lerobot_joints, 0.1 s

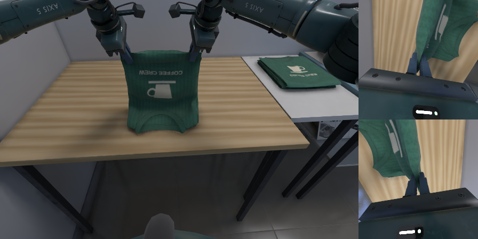R joints 103 17 -93 55 -88 72 -55, 681 -100 228, 42 18 -89, 90 2 43, 8. L joints 105 18 -99 54 -82 68 -56, 683 104 228, 43 -19 -88, -90 1 -43, 8. Torso joints 349. Base. Head -5 42. Camera 114 -7 463, 74 -7 -67, -9 -100 0
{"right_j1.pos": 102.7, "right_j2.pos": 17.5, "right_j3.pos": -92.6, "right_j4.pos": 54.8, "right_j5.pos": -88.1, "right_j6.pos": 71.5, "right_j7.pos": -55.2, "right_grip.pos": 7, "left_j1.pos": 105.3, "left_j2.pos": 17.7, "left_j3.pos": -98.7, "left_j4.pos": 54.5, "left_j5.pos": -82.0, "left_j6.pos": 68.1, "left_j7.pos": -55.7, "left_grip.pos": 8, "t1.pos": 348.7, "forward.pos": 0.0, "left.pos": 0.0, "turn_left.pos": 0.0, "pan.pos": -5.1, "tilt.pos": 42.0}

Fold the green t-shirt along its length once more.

{"right_j1.pos": 102.7, "right_j2.pos": 17.7, "right_j3.pos": -92.7, "right_j4.pos": 55.1, "right_j5.pos": -88.3, "right_j6.pos": 71.2, "right_j7.pos": -55.1, "right_grip.pos": 4, "left_j1.pos": 105.4, "left_j2.pos": 17.8, "left_j3.pos": -98.7, "left_j4.pos": 54.7, "left_j5.pos": -82.1, "left_j6.pos": 68.1, "left_j7.pos": -55.6, "left_grip.pos": 4, "t1.pos": 348.7, "forward.pos": 0.0, "left.pos": 0.0, "turn_left.pos": 0.0, "pan.pos": -5.1, "tilt.pos": 42.0}
